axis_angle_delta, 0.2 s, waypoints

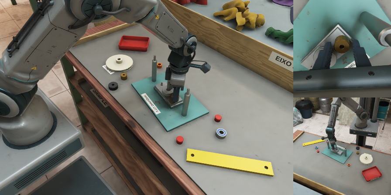R 524 -224 75, 1 0 -100, -82 -57 -1, 37. Base. Camera 15 -579 661, 50 51 -70, 71 -70 0

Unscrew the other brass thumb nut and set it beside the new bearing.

position: 0.0 0.1 -0.1; rotation: 0.00 -0.01 1.00 2.4; gripper: 4.2
